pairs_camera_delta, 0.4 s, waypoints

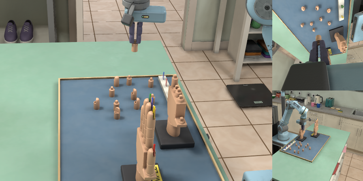R -5 -139 1128, -5 86 51, 100 4 3, 6. Camera 688, 5 -86 -51

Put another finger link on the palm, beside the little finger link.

position x=+84 y=+50 z=-76 rotation rx=+0.1 ry=-5.2 rz=-3.4 grip=-6
